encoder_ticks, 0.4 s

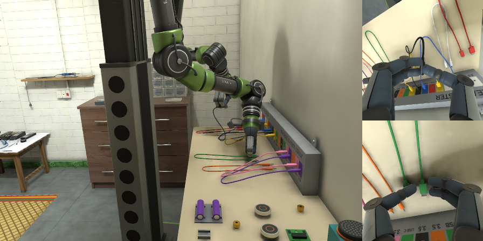R joints -37 0 73 -30 -100 -47, 358 -82 809, 0 -1 -100, 7 100 -1, 21, tips 0 -20 129, 12 18 131, -12 18 131. L joints -47 -28 120 -34 -103 -66, 252 117 940, 4 -10 -99, 35 93 -8, 0, tips 0 7 125, 12 -9 130, -12 -10 130. Torso joints 801. Base. Camera 321 -1067 1225, -21 94 -27, 98 20 -5
1629,2045,2882,1706,905,1509,21,0,-20,129,12,18,131,-12,18,131,1511,1730,3411,1660,873,1292,0,0,7,125,12,-9,130,-12,-10,130,801,0,0,2048

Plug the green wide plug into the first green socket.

1631,2057,2839,1708,934,1524,21,0,-20,129,12,18,131,-12,19,131,1512,1731,3411,1661,873,1290,0,0,-10,113,12,8,119,-12,7,120,801,0,0,2048
